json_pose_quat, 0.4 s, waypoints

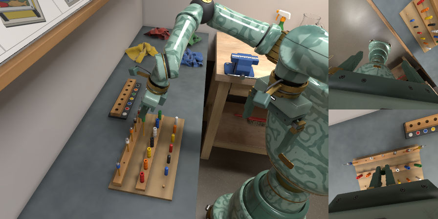R 548 -309 1057, 29 -19 -94, -56 -83 -1, 12. L 349 -3 1199, 0 0 -100, 0 -100 0, 110. Base. Camera 737 230 1587, -33 -67 -67, -91 41 4
{"right": {"position": [0.548, -0.309, 1.057], "rotation": [0.049, 0.940, -0.291, 0.171], "gripper": 0.012}, "left": {"position": [0.349, -0.003, 1.199], "rotation": [0.000, 1.000, 0.000, -0.001], "gripper": 0.110}, "base": [0.000, 0.000, 0.000]}

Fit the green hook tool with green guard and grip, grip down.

{"right": {"position": [0.434, -0.424, 1.058], "rotation": [0.051, 0.940, -0.292, 0.167], "gripper": 0.000}, "left": {"rotation": [0.000, 1.000, 0.000, 0.000]}}
